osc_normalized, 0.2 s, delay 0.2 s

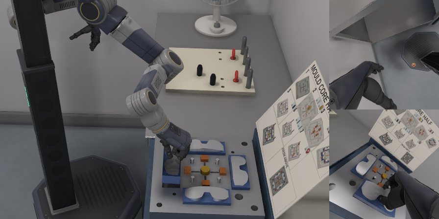R 187 -610 113, -6 3 -100, 90 -42 -7, 7, tips 15 33 124, 15 64 125, 6 45 63, -10 42 56, -22 42 51. L 116 256 63, -67 14 -73, -75 -9 66, 96, tips 15 12 123, 21 -106 124, 4 -106 125, -13 -107 122, -28 -104 102. Base. Camera -244 -1524 1087, 31 72 -62, 92 -39 1

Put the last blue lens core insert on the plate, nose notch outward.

[0.004, 0.002, -0.024, 0.013, 0.029, 0.000, 1.00, 0.000, 0.000, 0.000, 0.000, 0.000, 0.000, 0.000, 0.000, 0.000, 0.000, 0.000, 0.000, 0.000, 0.000, 0.000, 0.000, 0.000, 0.000, 0.000, 0.000, 0.000, -1.00, 0.000, 0.000, 0.000, 0.000, 0.000, 0.000, 0.000, 0.000, 0.000, 0.000, 0.000, 0.000, 0.000, 0.000, 0.000, 0.000, 0.000, 0.000]
